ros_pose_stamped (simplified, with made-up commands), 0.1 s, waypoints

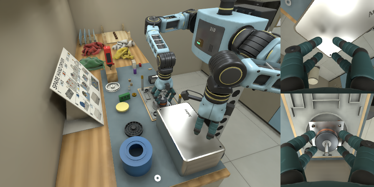R 388 104 925, -1 -1 -100, -100 2 1, 44, tips 19 -30 131, 19 30 131, -19 30 131, -19 -30 131. L 383 415 1042, 0 0 -100, -72 -70 0, 19, tips 19 18 131, 19 -18 131, -19 -17 131, -19 17 131. Base. Camera 655 659 1440, -20 -76 -62, -96 28 -3
right_pose: {position: {x: 0.3880, y: 0.1044, z: 0.9253}, orientation: {x: 0.702, y: -0.713, z: 0.001, w: 0.005}}
right_gripper: {position: 0.0442}
right_thumb: {thumb_x: 0.0189, thumb_y: -0.0305, thumb_z: 0.1306}
right_index: {index_x: 0.0186, index_y: 0.0300, index_z: 0.1308}
right_middle: {middle_x: -0.0186, middle_y: 0.0299, middle_z: 0.1308}
right_ring: {ring_x: -0.0186, ring_y: -0.0298, ring_z: 0.1309}
left_pose: {position: {x: 0.3825, y: 0.4149, z: 1.0425}, orientation: {x: -0.921, y: 0.389, z: 0.001, w: 0.001}}
left_gripper: {position: 0.0189}
left_thumb: {thumb_x: 0.0186, thumb_y: 0.0176, thumb_z: 0.1313}
left_index: {index_x: 0.0186, index_y: -0.0175, index_z: 0.1312}
left_middle: {middle_x: -0.0186, middle_y: -0.0173, middle_z: 0.1312}
left_ring: {ring_x: -0.0186, ring_y: 0.0175, ring_z: 0.1309}
base: {forward: 0.0000, left: 0.0000, turn_left: 0.000}

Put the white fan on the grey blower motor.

right_pose: {position: {x: 0.4044, y: 0.0892, z: 0.9853}, orientation: {x: 0.700, y: -0.714, z: 0.002, w: 0.001}}
right_gripper: {position: 0.0874}
right_thumb: {thumb_x: 0.0189, thumb_y: -0.0536, thumb_z: 0.1307}
right_index: {index_x: 0.0186, index_y: 0.0539, index_z: 0.1309}
right_middle: {middle_x: -0.0186, middle_y: 0.0538, middle_z: 0.1308}
right_ring: {ring_x: -0.0186, ring_y: -0.0537, ring_z: 0.1309}
left_pose: {position: {x: 0.3817, y: 0.4145, z: 1.0434}, orientation: {x: -0.921, y: 0.389, z: 0.000, w: 0.001}}
left_gripper: {position: 0.0187}
left_thumb: {thumb_x: 0.0186, thumb_y: 0.0171, thumb_z: 0.1312}
left_index: {index_x: 0.0186, index_y: -0.0180, index_z: 0.1312}
left_ring: {ring_x: -0.0186, ring_y: 0.0174, ring_z: 0.1310}
base: {forward: 0.0003, left: -0.0008, turn_left: -0.001}
